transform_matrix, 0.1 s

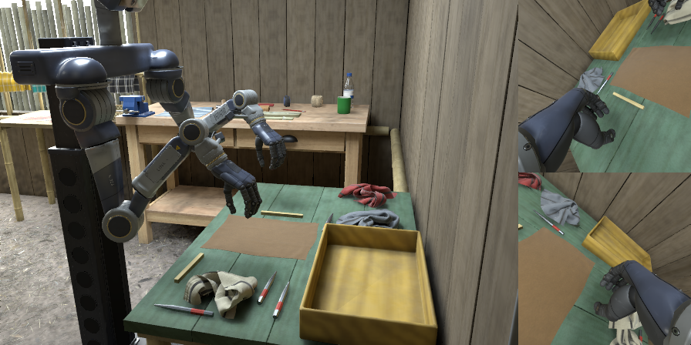R 443 -127 136, 0 0 -100, 100 -2 0, 32, tips 15 23 125, 21 70 126, 4 70 125, -12 71 122, -28 74 109. L 419 245 148, 0 0 -100, -87 49 0, 32, tips 15 -23 125, 21 -70 126, 4 -71 125, -12 -71 122, -28 -73 109. Base. Camera 776 -1149 580, -26 92 -30, 97 26 -2
right matrix: 0.021 1.000 0.000 0.443 1.000 -0.021 -0.001 -0.127 -0.001 0.000 -1.000 0.136; gripper: 0.032; thumb: 0.015 0.023 0.125; index: 0.021 0.070 0.126; middle: 0.004 0.070 0.125; ring: -0.012 0.071 0.122; little: -0.028 0.074 0.109
left matrix: -0.489 -0.872 0.000 0.419 -0.872 0.489 0.003 0.245 -0.003 0.001 -1.000 0.148; gripper: 0.032; thumb: 0.015 -0.023 0.125; index: 0.021 -0.070 0.126; middle: 0.004 -0.071 0.125; ring: -0.012 -0.071 0.122; little: -0.028 -0.073 0.109
base: 0.000 0.000 0.000

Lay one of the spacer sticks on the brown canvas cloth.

right matrix: 0.028 1.000 -0.002 0.425 1.000 -0.028 -0.002 -0.143 -0.002 -0.002 -1.000 0.126; gripper: 0.028; thumb: 0.015 0.025 0.124; index: 0.021 0.066 0.125; middle: 0.004 0.068 0.125; ring: -0.012 0.069 0.122; little: -0.028 0.071 0.109
left matrix: -0.605 -0.796 0.000 0.428 -0.796 0.605 0.002 0.234 -0.001 0.002 -1.000 0.139; gripper: 0.028; thumb: 0.015 -0.025 0.124; index: 0.021 -0.066 0.125; middle: 0.004 -0.069 0.125; ring: -0.012 -0.069 0.122; little: -0.028 -0.071 0.109
